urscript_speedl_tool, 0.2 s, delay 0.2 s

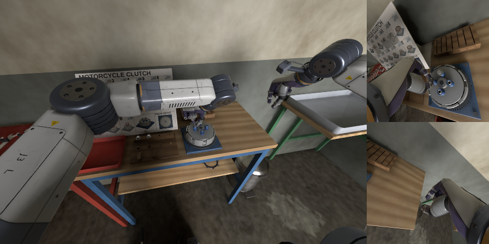R 368 285 453, 0 100 0, 3 0 100, 10, tips 15 29 124, 15 64 125, 6 44 74, -10 40 66, -21 39 60. L 52 364 419, 0 100 0, 61 0 -79, 1, tips 15 -35 124, 16 -57 125, 6 -46 63, -10 -43 56, -22 -42 51. Base. Camera 1308, 0 65 76, 100 0 0

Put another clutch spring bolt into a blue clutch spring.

speedl(in_tool([0.000, 0.000, 0.000, 0.00, 0.00, 0.00]), a=5) # right
rq_move(230) # right
set_thumb([0.000, 0.000, 0.000]) # right
set_index([0.000, 0.000, 0.000]) # right
set_middle([0.000, 0.000, 0.000]) # right
set_ring([0.000, 0.000, 0.000]) # right
set_little([0.000, 0.000, 0.000]) # right
speedl(in_tool([-0.002, 0.002, -0.014, 0.00, 0.00, 0.00]), a=5) # left
rq_move(255) # left
set_thumb([0.000, 0.000, 0.000]) # left
set_index([0.000, 0.000, 0.000]) # left
set_middle([0.000, 0.000, 0.000]) # left
set_ring([0.000, 0.000, 0.000]) # left
set_little([0.000, 0.000, 0.000]) # left
set_base([0.000, 0.000, 0.00])
